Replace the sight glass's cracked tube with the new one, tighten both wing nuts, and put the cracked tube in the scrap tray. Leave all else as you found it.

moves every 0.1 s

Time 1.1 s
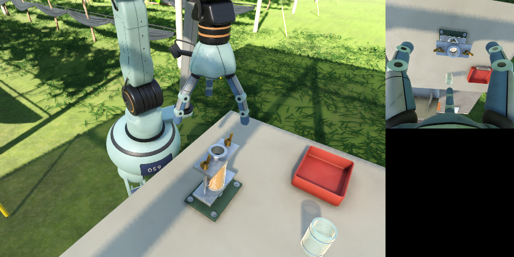C537 R509569358500600500588500548142t500418647i571541647m429541647e455509427

Rt500501500i499500500m501500500
R502499502500499500500t500512500i490494500m510494500
R504497506500496500500
R508496510500494500500t500511499i491495499m509495499
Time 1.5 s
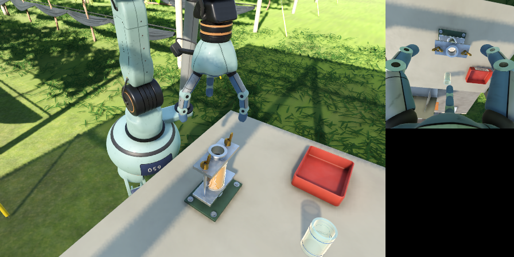C537 R510568360500600500586500551126t500429647i561535647m439535647e455509427

R511497514500491500500t500507499i491495499m509495499
R514499518500489500500t500506500i490495500m510495500
R516500521500487500500t500505500i490494500m510494500
R517503522500486500500t500506500i489494500m511494500
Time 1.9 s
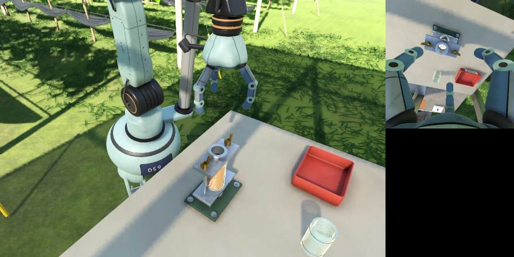C537 R516568368499600499576501565104t500437647i551529647m449529647e453509427

R517508521501487500500t500507500i490494500m510494500
R515515518501489499500t500508500i490494500m510494500
R512522514500491499500t500508500i490494500m510494500
R508526510500494500500t500509500i490494500m510494500
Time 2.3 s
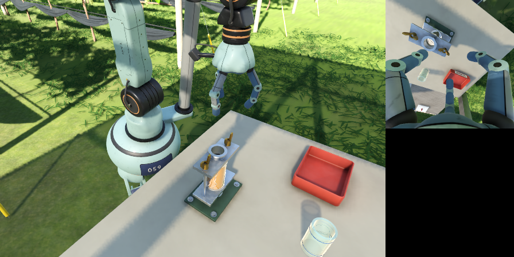C537 R522576376500600499564501577079t500446646i539522647m461522647e451509426

R505527506501496500500t500509500i490494500m510494500
R503525503t500510500i491494500m509494500
R501521502500499499500t500512500i496497500m504497500
R501517501t500512500i496498500m504498500
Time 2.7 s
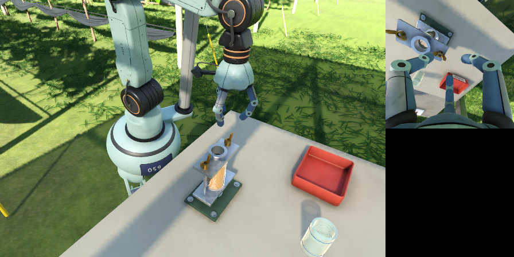C537 R523586377500600500562500579057t500459647i530517647m470517647e452510425

R500513500t500508500i499500500m501500500
R500510500t500505499i489494497m511494497
R500508500t500504500i499499500m501499500
R500505500t500508498i491495497m509495497
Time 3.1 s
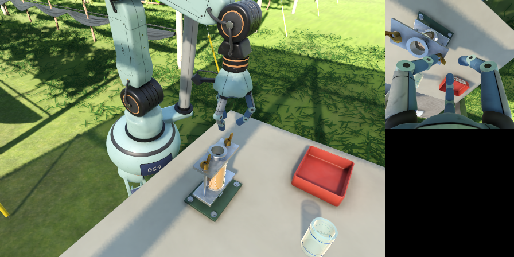C537 R523590377500600500562500579044t500467646i524514646m476514646e453510425

Rt500499500i503502501m497502501
Rt500500501i503502501m497502501
Rt500498501i505503502m495503502
hold
hold
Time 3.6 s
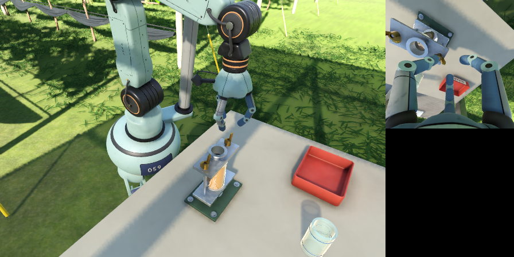C537 R523590377500600500562500578047t500468646i527516647m473516647e453510425

R500508500
R499517500
R499519499
R500516498
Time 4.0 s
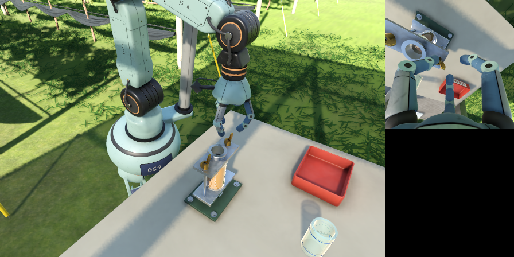C537 R523596377500600500562500578047t500468646i527516647m473516647e454510424

R500509495
R501502491
R503500491
R506500492
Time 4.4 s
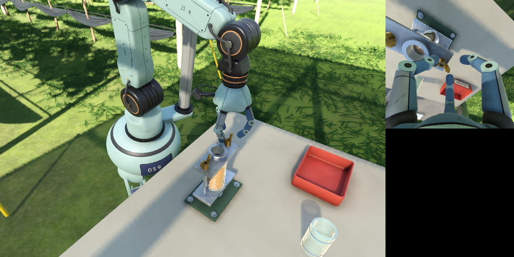C537 R524598374500600500562500578047t500468646i527516647m473516647e456510423

R507500493
R509500492
hold
hold
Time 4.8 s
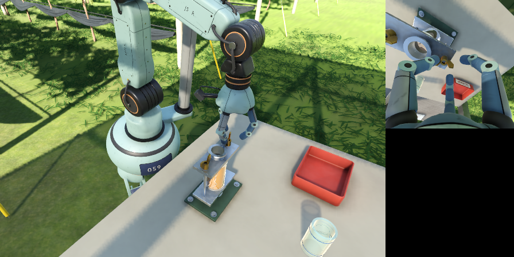C537 R525598372500600500563500578047t500469646i527516647m473516647e459510421

Rt500499501
hold
hold
R510500502
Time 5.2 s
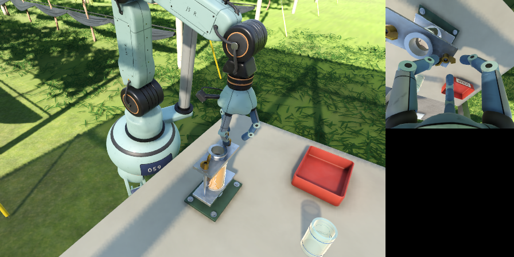C537 R526598372500600500562500578048t500467647i527516647m473516647e459510421

R519500504
R517500511t500502499
R509500518t500503499
R498500521t500504499
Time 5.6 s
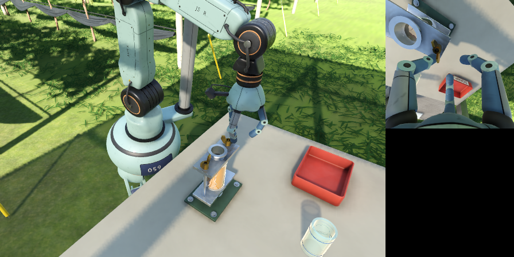C537 R532598376500600500562500578050t500464648i527516647m473516647e461511420

R489500518t500506499
R482500510t500506499
R478500500t500505499
R481500489
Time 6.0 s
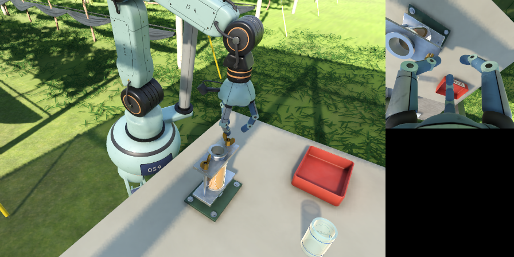C537 R526598380500600500562500579044t500473646i527516647m473516647e455510423

R489500481t500497500
R501500480t500495501
R511500482t500493501
R518500490t500494501
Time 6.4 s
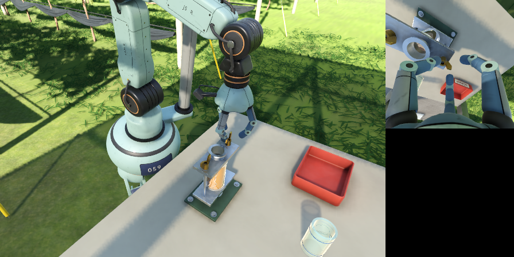C537 R525598373500600500562500578045t500471646i527516647m473516647e458510422

R521500500t500495501
R518500511
R510500518t500501500
R499500520t500504500
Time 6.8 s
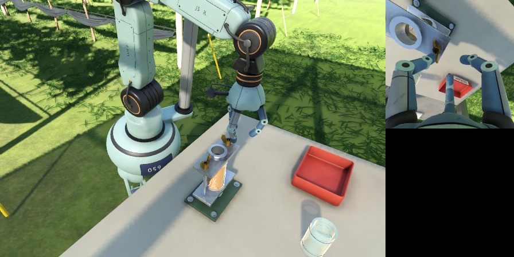C537 R532598376500600500562500578051t500462647i527516647m473516647e461511420

R490500518t500506499
R480500512t500506499
R478500501t500504499
R482501489
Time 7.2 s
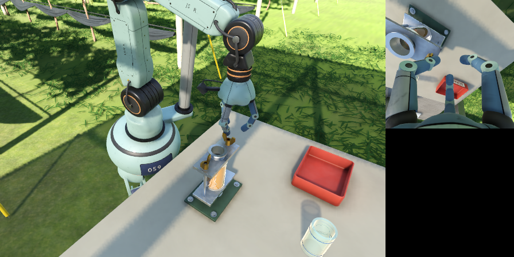C537 R526598380500600500562500579045t500471646i527516647m473516647e455510423

R489500481
R500500480t500496501
R510500482
R518500490t500495502
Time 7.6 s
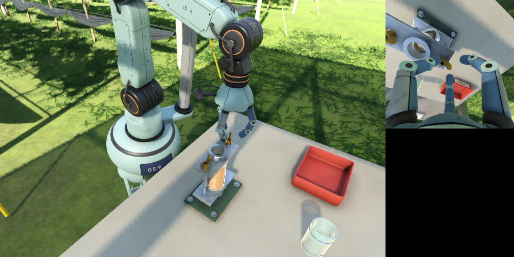C537 R525598373500600500562500578046t500470646i527516647m473516647e458510422

R521500499t500496501
R517500510
R511500518
R500500521t500504499
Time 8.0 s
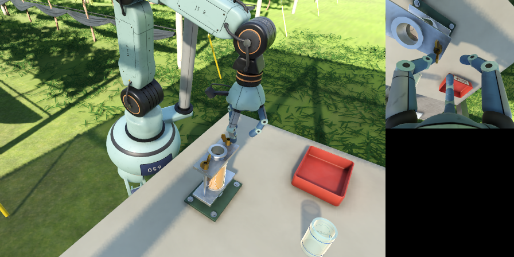C537 R532598376500600500562500578051t500462648i527516647m473516647e461511420

R490500519t500506499
R481500512t500507499
R478500502
R482500489500506501500
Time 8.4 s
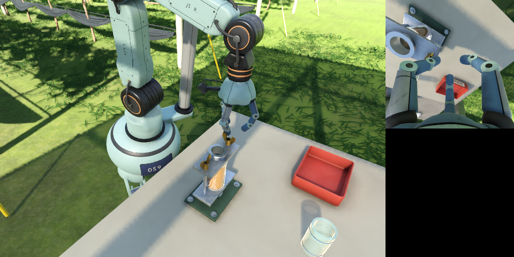C537 R526598380500600500562500579045t500472646i527516647m473516647e455510423

R491500480500511501500
R502500477500513500500t500496501
R512500479500513500500t500495501
R520500487500512500500t500495501
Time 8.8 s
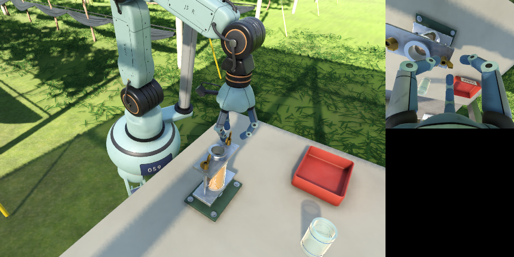C537 R526597372500600500575500566046t500469647i527516647m473516647e459510421

R524500496500513500500t500497500
R520500507500513500500t500499500
R513500515500512499500t500502500
R502500517500512499500t500504499
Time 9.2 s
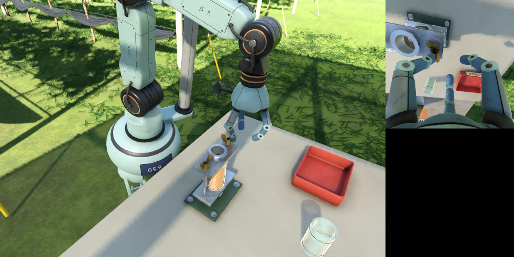C537 R534597373500600500586500551051t500462648i527516647m473516647e463511418

R492500516500513500500t500506499
R484500509500513500500t500504499
R479500500501513500500t500503500
R481500488501514500500t500499500
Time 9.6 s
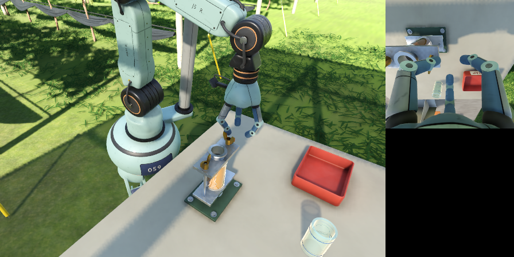C537 R529597377500600500594500533045t500472646i527516647m473516647e458510421

R488501479500513500500t500497501
R500501476500513500500t500495501
R509500479500512500500t500495501
R508500487500507500500
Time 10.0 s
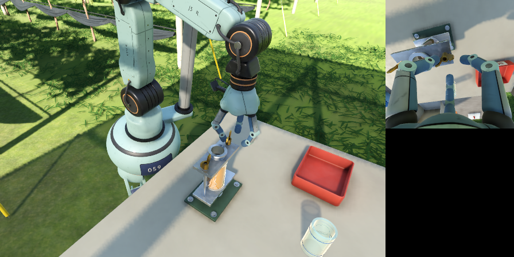C537 R528597368500600500599500514047t500468647i527516647m473516647e462511419

hold
Rt500501500
Rt500501500
R499500500i499499500m501500500
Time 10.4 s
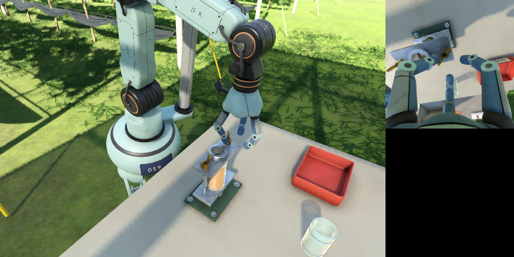C537 R529597367500600500599500512047t500468647i527516647m473516647e463511418

R493502503t500504499i494497498m506497498
R487504507t500502500i498499500m502499500
R486506508t500504499i495497498m505497498
R489507507t500500501i502501501m498501501
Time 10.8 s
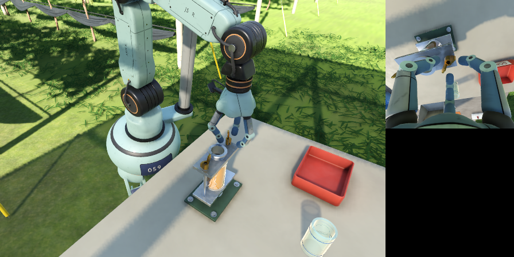C537 R524599369500600500599500512041t500471646i524514646m476514646e459510421

R495505504
R499502501
hold
hold
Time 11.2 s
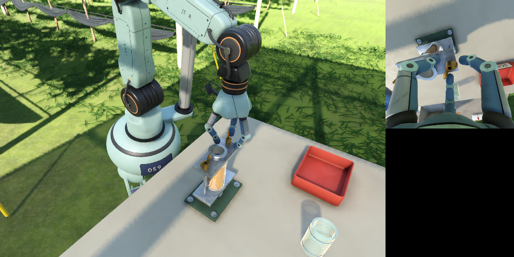C537 R523600370500600500599500512043t500470647i525515647m475515647e458510422

hold
R501500500500505500500t500506500i495497500m505497500
R502500499500509500500
R502500499500506500500t500506500
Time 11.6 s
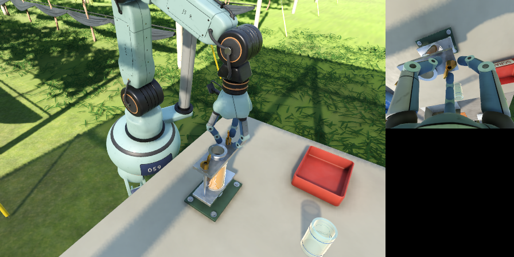C537 R523600370500600500600500504034t500475647i522513647m478513647e459510421

Rt500506500i495497500m505497500
Rt500506500i495497500m505497500
Rt500506500i495497500m505497500
Rt500506500i495497500m505497500
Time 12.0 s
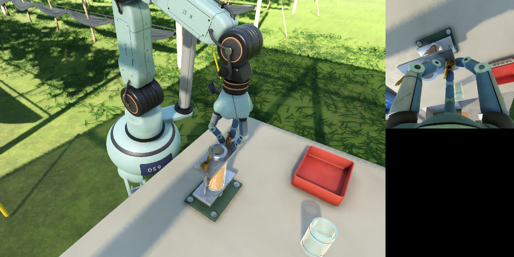C537 R523600370500600500600500504022t500482647i517510647m483510647e459510421

Rt500506500i495497500m505497500
Rt500506500i495497500m505497500
Rt500501499i495497499m505497499
Ri494496499m501499499
Ri494496499
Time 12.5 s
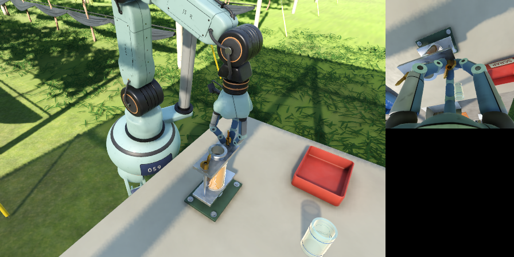C537 R523600370500600500600500504014t500484648i512508647m488508647e459510421

Rt500504499i498498499m502498499
Rt500508497i495496496m507496497
R500498500i494496496
R500496500m506496497
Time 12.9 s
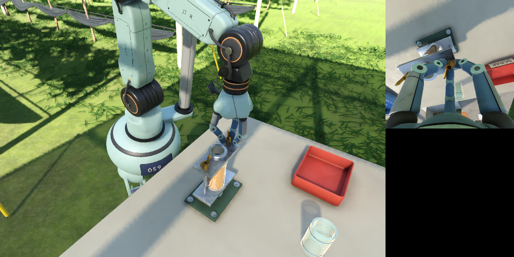C537 R523600370500600500600500504012t500485647i511507647m489507646e459510421

Rt500508497i493495496
Ri492494495m507495496
Rt500508496
hold
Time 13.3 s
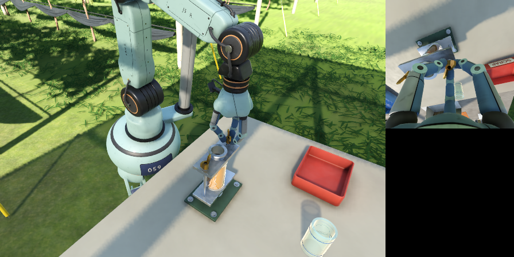C537 R523599370500600500600500504011t500485647i511507647m489507646e459510422

R500499500t500509496i492494495m508494496
R500494500i491493495
R500489502
R501489513
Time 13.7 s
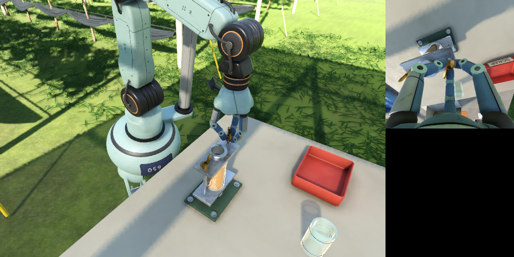C537 R524597370500600500600500504011t500485647i511507647m489507646e458510422

R502493525500498501500i491493494m508494495
R504501538500496500500t500510496i490493494
R506512545500495500500
R504530539500496500500t500510495i490492494m509494495
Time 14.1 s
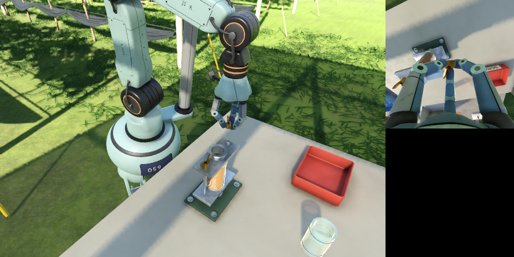C537 R525598385500600499600500509011t500485647i511507647m489507646e452510424

R503546525501497500500t500511495
R503554515m510493495
R502555509
R501555506500499499500
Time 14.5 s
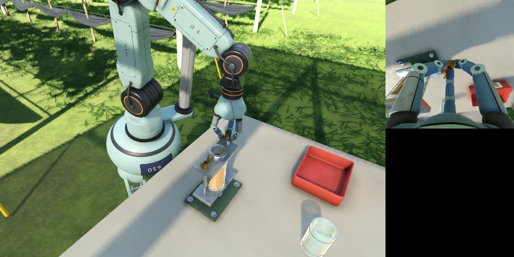C537 R526620393499600500599501511011t500485647i511507647m490507647e458510421

R500553503
R500543501
R500530500
R500519500
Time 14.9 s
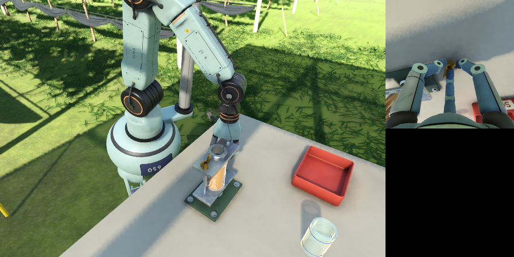C537 R526639394500600500599500512011t500485647i511507647m490507647e470513415

R500511500
R500505500
hold
hold
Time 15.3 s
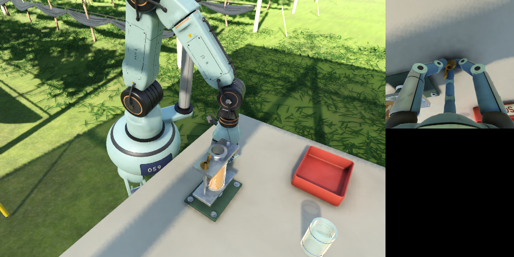C537 R526642394500600500599500512011t500485647i511507647m490507647e472514414

Rt500505497i495496497m505496497
Rt500501500i499500500m501500500
Rt500498500i502501500m498501500
Rt500496500i503502500m496502500
Rt500490499i509505499m490505499
